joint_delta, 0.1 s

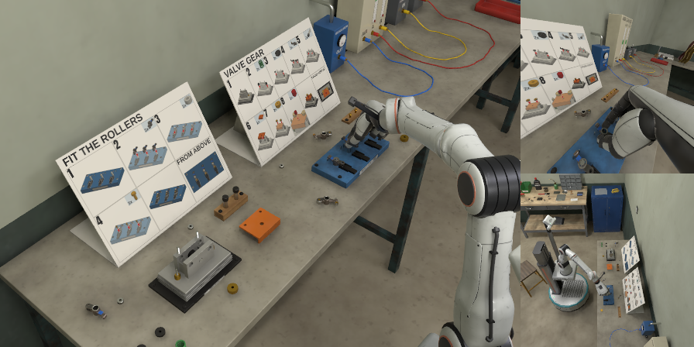R joints 36 14 100 -8 23 34, 653 -384 72, 42 14 -90, 40 -91 5, 4, tips 22 47 176, 23 82 178, 9 64 89, -15 61 79, -31 59 72. Torso joints 346. Base. Camera -52 740 1099, 51 -54 -67, -72 -69 0

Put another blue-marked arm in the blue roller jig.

R497502501479496530496t501507498i501493498m500499500r500500500l501500500 B500500500
